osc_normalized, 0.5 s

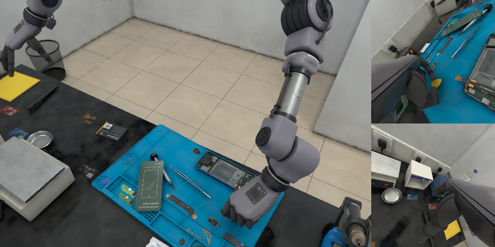R 591 -102 199, 0 -2 -100, 98 -22 1, 96, tips 15 -12 123, 26 105 124, 5 106 125, -16 106 122, -40 102 103. L 362 586 12, 0 0 -100, -98 21 0, 8, tips 16 -29 108, 22 -61 109, 5 -44 72, -11 -40 64, -27 -37 58. Base. Camera 696 785 694, -45 -56 -70, -78 63 0

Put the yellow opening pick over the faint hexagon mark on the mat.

[0.000, 0.000, 0.000, 0.000, 0.000, 0.000, -1.00, 0.000, 0.000, 0.000, 0.000, 0.000, 0.000, 0.000, 0.000, 0.000, 0.000, 0.000, 0.000, 0.000, 0.000, 0.000, -0.003, -0.061, 0.072, 0.000, 0.001, 0.042, 0.86, 0.000, 0.000, 0.000, 0.000, 0.000, 0.000, 0.000, 0.000, 0.000, 0.000, 0.000, 0.000, 0.000, 0.000, 0.000, 0.000, 0.000, 0.000]
